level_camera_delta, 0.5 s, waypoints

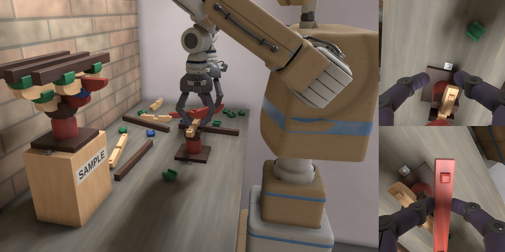R 76 311 956, 8 99 -14, 64 -16 -75, 12, tips 0 -14 145, 0 14 146. L 21 315 819, 0 100 0, -100 0 -5, 28, tips 0 22 146, 0 -22 146. Base. Camera 487, 0 37 93, 100 -1 0

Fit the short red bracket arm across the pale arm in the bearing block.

R488500494502542502489t500528484i500462477 L500500500500500500499t500501500i500500500
